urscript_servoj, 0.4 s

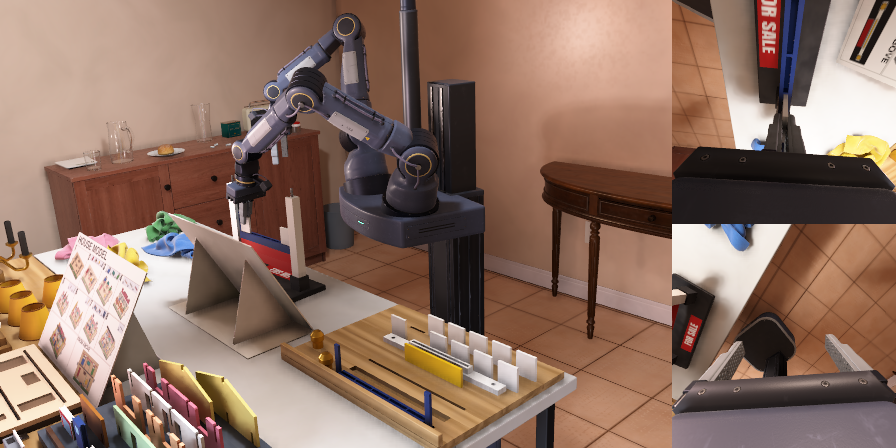R joints 4 -6 -30 120 -24 56 10, 269 -412 297, 0 0 -100, -52 -85 0, 110. L joints -24 62 18 83 142 -43 173, 469 -145 177, 8 -23 -97, 93 35 0, 5. Torso joints 586. Base. Camera 865 1778 737, -32 -90 -29, -93 35 -7
servoj([0.0618, -0.1011, -0.5182, 2.0867, -0.4129, 0.9816, 0.1734]) # right
rq_move(0) # right
servoj([-0.4258, 1.0877, 0.3190, 1.4422, 2.4831, -0.7440, 3.0137]) # left
rq_move(244) # left
set_torso([0.586])
set_base([0.000, 0.000, 0.0000])

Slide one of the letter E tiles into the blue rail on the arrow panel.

servoj([-0.4251, 1.0898, 0.3184, 1.4416, 2.4825, -0.7415, 3.0136]) # left
rq_move(209) # left
set_base([0.000, 0.000, 0.0003])
